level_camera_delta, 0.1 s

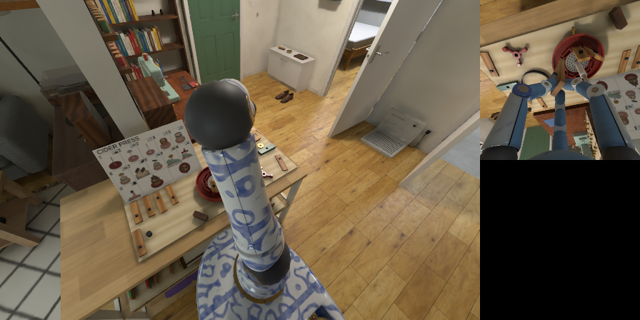R -11 573 516, -10 99 11, -98 -12 17, 11, tips 0 -14 147, 11 7 146, -12 7 147. Base. Camera 852, 0 76 66, 100 0 0

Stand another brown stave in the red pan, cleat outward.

R503546502487514511489t500513494i499492497m502491497 B500500500
